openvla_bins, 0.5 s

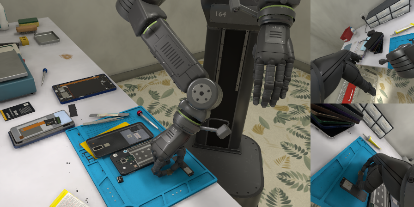R 29 160 669, -1 83 55, -86 28 -43, 5, tips 14 26 91, 15 50 92, 6 37 55, -8 34 49, -18 33 44. L 199 -32 561, 0 83 55, 23 -54 81, 81, tips 13 10 103, 18 -89 104, 3 -90 105, -11 -90 102, -24 -88 86. Camera 502, 0 -83 -55

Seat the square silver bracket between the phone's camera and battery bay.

110 106 124 128 129 129 0 128 128 128 128 128 128 128 129 127 128 129 127 128 129 128 128 128 128 128 128 128 255 128 128 128 128 128 128 128 128 128 128 128 128 128 128 128
